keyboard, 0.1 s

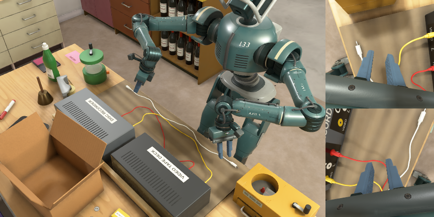R -139 998 1229, -37 93 5, 26 5 96, 24. L 219 1028 850, 7 95 -30, -96 -1 -28, 24. Base. Camera 1133, -1 68 74, 100 2 0

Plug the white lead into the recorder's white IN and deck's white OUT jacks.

R> a7 f7 w20 e4 l1 L> d5 f2 w6 q3
